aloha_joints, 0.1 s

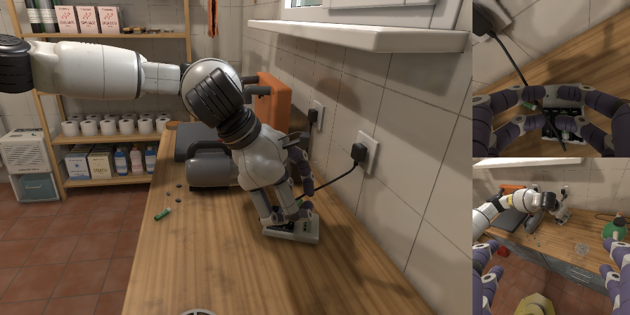R joints 89 24 -44 116 -84 82 -61, 529 66 470, 16 76 -63, 92 -34 -18, 202, tips 29 -117 235, 29 116 235, -29 116 235, -29 -116 235. L joints 72 60 -69 110 -134 101 -33, 764 615 68, 39 46 -80, 34 -88 -34, 19, tips 29 22 211, 29 -22 210, -29 -23 211, -29 20 208. Torso joints 595. Camera 977 36 476, -51 74 -43, 82 58 1
[1.254, 1.052, -1.204, 1.923, -2.341, 1.761, -0.574, 0.09, 0.029, 0.022, 0.211, 0.029, -0.022, 0.210, -0.029, -0.023, 0.211, -0.029, 0.020, 0.208, 1.547, 0.423, -0.777, 2.016, -1.471, 1.423, -1.059, 1.00, 0.029, -0.117, 0.235, 0.029, 0.116, 0.235, -0.029, 0.116, 0.235, -0.029, -0.116, 0.235, 0.595]

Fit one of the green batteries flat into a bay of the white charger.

[1.245, 1.053, -1.210, 1.922, -2.351, 1.752, -0.568, 0.10, 0.029, 0.023, 0.211, 0.029, -0.022, 0.210, -0.029, -0.023, 0.211, -0.029, 0.024, 0.212, 1.548, 0.422, -0.777, 2.015, -1.471, 1.424, -1.059, 1.00, 0.029, -0.117, 0.235, 0.029, 0.116, 0.235, -0.029, 0.116, 0.235, -0.029, -0.116, 0.235, 0.595]
